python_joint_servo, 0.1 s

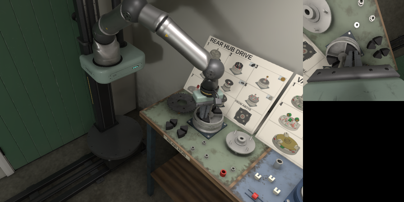R joints 7 52 28 76 -26 58 51, 660 98 885, 1 -1 -100, -43 -90 0, 5. Torso joints 510. Base. Camera 1063 -514 1559, -59 48 -65, 62 78 1
arm.servo_j([0.127, 0.905, 0.489, 1.330, -0.462, 1.013, 0.886])
arm.gripper.move(0.005)
torso.move(0.510)
base.move(0.000, 0.000, 0.000)

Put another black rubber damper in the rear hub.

arm.servo_j([0.147, 0.862, 0.484, 1.387, -0.437, 0.990, 0.927])
arm.gripper.move(0.008)
